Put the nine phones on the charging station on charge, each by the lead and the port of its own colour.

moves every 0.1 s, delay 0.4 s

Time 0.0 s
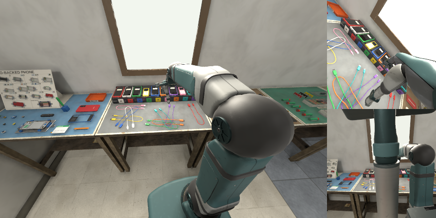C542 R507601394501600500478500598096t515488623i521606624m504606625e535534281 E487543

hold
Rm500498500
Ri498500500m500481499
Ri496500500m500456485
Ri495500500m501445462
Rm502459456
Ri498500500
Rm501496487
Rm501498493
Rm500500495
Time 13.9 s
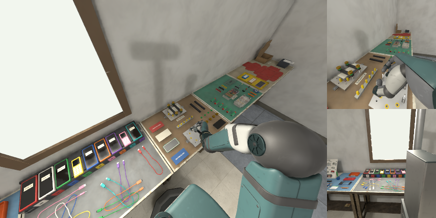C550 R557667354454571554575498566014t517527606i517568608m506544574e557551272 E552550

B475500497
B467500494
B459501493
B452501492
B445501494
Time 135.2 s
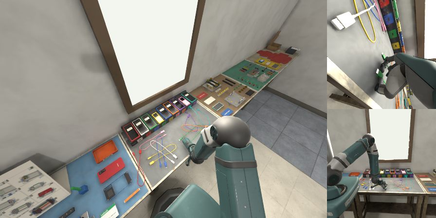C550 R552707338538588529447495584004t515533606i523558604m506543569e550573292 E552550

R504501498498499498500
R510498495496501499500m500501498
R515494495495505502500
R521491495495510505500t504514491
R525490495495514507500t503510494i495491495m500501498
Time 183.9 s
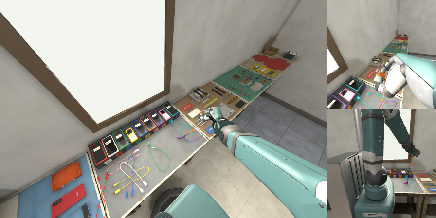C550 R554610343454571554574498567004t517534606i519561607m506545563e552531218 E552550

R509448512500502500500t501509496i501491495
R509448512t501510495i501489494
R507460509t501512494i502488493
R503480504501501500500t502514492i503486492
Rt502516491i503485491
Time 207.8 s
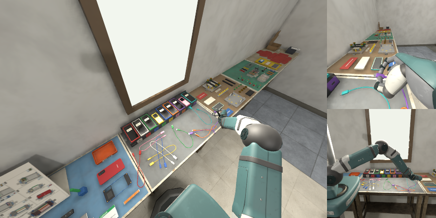C550 R614686398470570565591500542002t518534607i521556608m506545563e582590293 E552550

R499521509502500500500
R498515507502500501500t502518490i504484489
R497512505t502514493i503487492m500500499
R497510505502500500500t501510495i502491494
R497510504
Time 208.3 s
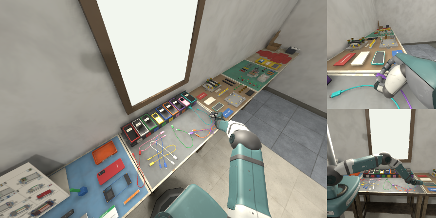C550 R614703406470567568591500541002t519534607i519556608m506545563e582609297 E552550

R497509505501500501500
R497509504501500501500t499510495i502490495m500500501
R497509503t499513494i502489494
Rt500515493i503487493
Rt500516491i503485491
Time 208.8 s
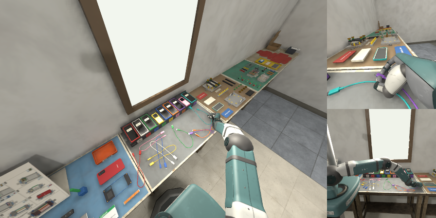C550 R613707408469565569591499541002t520534607i519556608m506545562e582616298 E552550

Rt500518490i503484490
Rt501521488i504482488
R497507501
R498498499498500500500
R498487496498499499500t501521487
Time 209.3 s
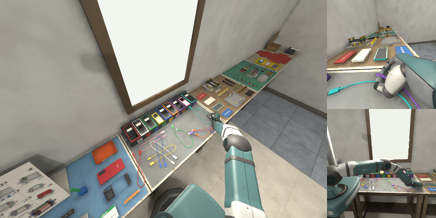C550 R613707410469564570591499541002t519534607i519556608m506545562e582617299 E552550

R497475491498499499500
R494468485498499499500t500517490i503484490
R491467479498499499500t500513493i503487493m500500499
R488468475498499499500t500515491i503486491
R486467473498499499500t501517490i504484490
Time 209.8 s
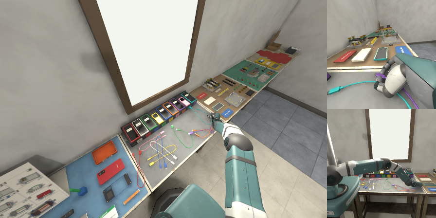C550 R612702407469566568591499542002t519534607i519556608m506545563e581609297 E552550

R486467472498498499500t501519488i504482488
R485468471497498499500t501521487i504481487m500500501
R484471470497498499500
R482476466496497499500
R480483464495496498500i504481486
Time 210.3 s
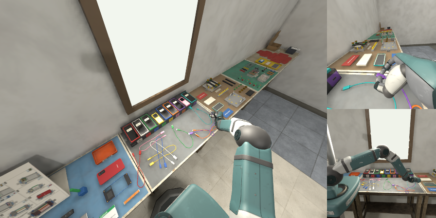C550 R607686394469569566590498544002t519534607i518556608m506545562e579584292 E552550

R479491462494495497500
R478497461494495497500
R478501460493495497500
R477504461493494496500
R477509464493493496500
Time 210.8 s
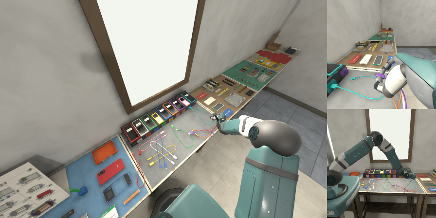C550 R599675378468574560588499548002t519535607i519556608m506545563e575566282 E552550

R476514468493492496500
R477518472493492496500
R478520476494492496500t500517490i503484490m500500499
R479523479494492496500t500512493i503488493
R478525480495491496500t500510494i502490494
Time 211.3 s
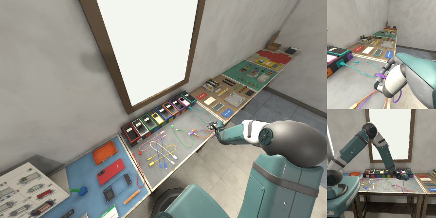C550 R588678358468582548582499557002t519535607i519556608m506545563e571558277 E552550

R478526481495490495500
R479525481495490495500
R480525481495490496500
R482523483496491496500
R486518488497493497500
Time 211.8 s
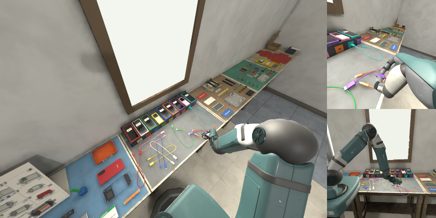C550 R577690345469589534572499569002t519534607i519556609m506545562e568561281 E552550

R491513493498496499500
R495511496499498500500
R496511497499498499500
R495511497499498499500
R495511497499498499500
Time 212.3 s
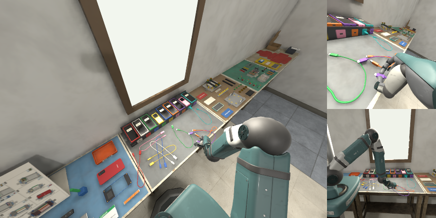C550 R568702336471593523561500579002t518534607i520556609m506545562e566567286 E552550

R495510497500498499500
R496509497500498499500
R498506498
Rt501512495i501488493m500500501
Rt502513494i502486492
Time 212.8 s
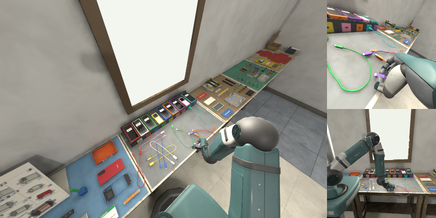C550 R566707335472594520558500581002t518534607i520556609m506545562e565572289 E552550

Rt502515492i502484490
R499503498499499500500t503518490i503482488
R498498498498498499500t502520488i504481487
R496492500497495497500
R489490503497491495500
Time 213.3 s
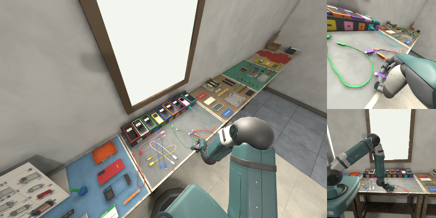C550 R565708335472594521557499582002t518535606i519557608m506545563e565572290 E552550

R482492505496487494500t501516491i503484490m500500499
R476496507496485493500t501512494i502488493
R474499508496484493500t501510496i502490495
R473501508497483493500
R475502507498484493500i500490494
